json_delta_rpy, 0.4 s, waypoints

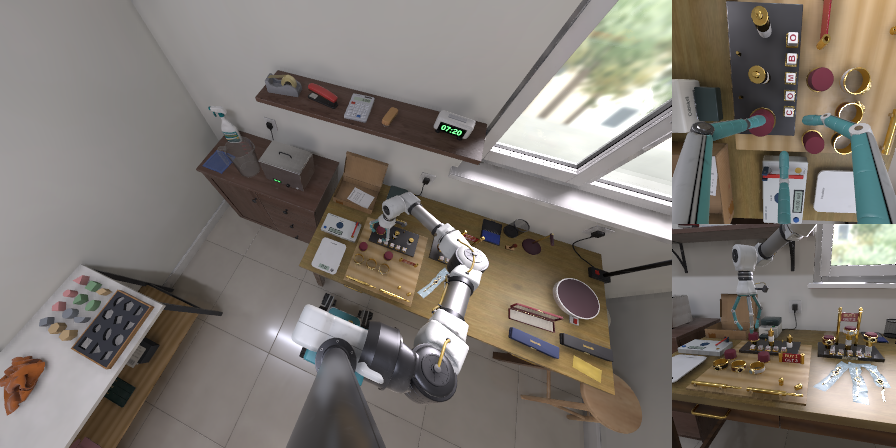R 568 -24 123, 1 0 -100, -89 46 0, 65, tips 0 -39 199, 33 19 199, -33 20 199. Base. Camera 34 18 1257, 39 17 -91, 38 -92 0

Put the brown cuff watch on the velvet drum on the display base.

{"arm": {"position": {"x": -92.6, "y": -6.0, "z": -28.2}, "rotation": {"roll": 0.0, "pitch": 0.6, "yaw": 48.0}, "thumb": {"thumb_x": 0.0, "thumb_y": 0.7, "thumb_z": 0.2}, "index": {"index_x": 0.2, "index_y": 0.2, "index_z": 0.0}, "middle": {"middle_x": 0.3, "middle_y": 0.2, "middle_z": 0.1}}, "base": {"forward": -0.1, "left": 0.1, "turn_left": 0.0}}
